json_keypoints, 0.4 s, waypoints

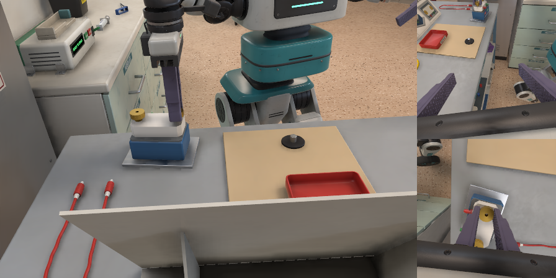R 434 -467 105, 0 0 -100, 95 -32 0, 27. L 451 110 188, -9 -82 -56, -100 4 9, 128. Camera 1065 -589 449, -80 24 -55, 32 95 -6
{"right": {"points": [433.4, -466.7, 224.8, 411.4, -459.1, 104.7, 455.9, -474.1, 104.8]}, "left": {"points": [460.9, 209.2, 255.0, 377.0, 113.6, 194.1, 524.3, 107.1, 181.3]}}

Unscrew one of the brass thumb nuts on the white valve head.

{"right": {"points": [433.5, -466.8, 224.6, 417.3, -475.6, 104.6, 449.8, -457.5, 104.7]}}
